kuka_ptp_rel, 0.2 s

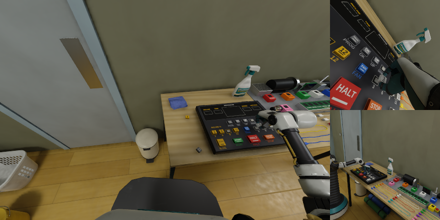R joints 10 52 91 44 -61 -13, 487 -545 90, 4 -25 -97, 99 16 0, 8, tips 14 31 124, 16 64 126, 7 44 66, -10 42 59, -22 41 53. Torso joints 399. Base. Camera 75 -2 649, 66 4 -75, 5 -100 0

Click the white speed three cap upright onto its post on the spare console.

PTP_REL {A1 -3.78, A2 0.53, A3 0.68, A4 -0.56, A5 5.64, A6 2.17}
GRIP(0.0)
